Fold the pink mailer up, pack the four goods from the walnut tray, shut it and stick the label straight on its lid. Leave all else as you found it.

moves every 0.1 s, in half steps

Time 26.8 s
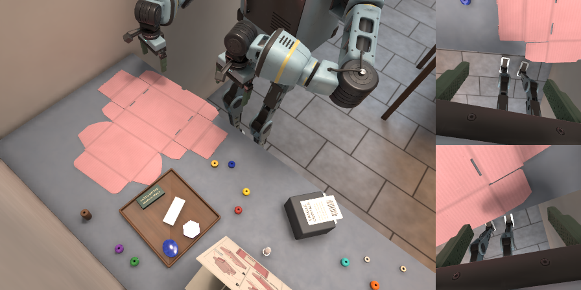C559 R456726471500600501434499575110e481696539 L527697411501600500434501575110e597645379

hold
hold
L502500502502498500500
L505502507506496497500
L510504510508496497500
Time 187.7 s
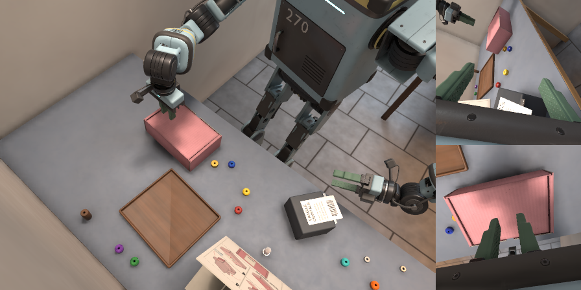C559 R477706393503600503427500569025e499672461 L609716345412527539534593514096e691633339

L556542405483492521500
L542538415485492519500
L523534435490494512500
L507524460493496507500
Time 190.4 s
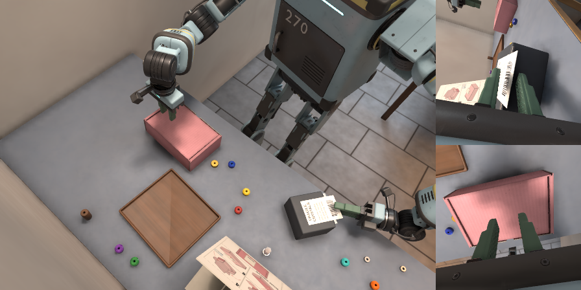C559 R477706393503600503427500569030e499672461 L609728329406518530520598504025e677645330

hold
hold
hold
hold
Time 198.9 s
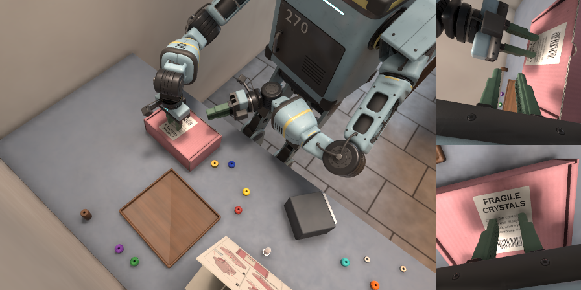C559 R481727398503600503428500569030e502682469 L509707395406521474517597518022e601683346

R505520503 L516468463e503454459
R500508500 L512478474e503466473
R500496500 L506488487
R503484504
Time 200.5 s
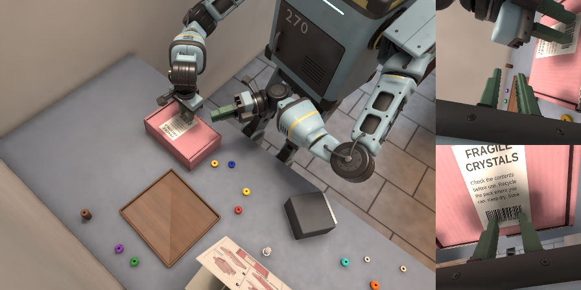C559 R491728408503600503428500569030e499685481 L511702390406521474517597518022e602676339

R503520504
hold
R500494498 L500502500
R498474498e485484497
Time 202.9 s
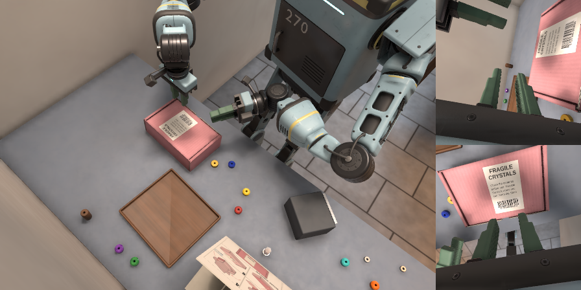C559 R485699403503600503428500569030e484656477 L511703390406521474517597518022e602676339

done
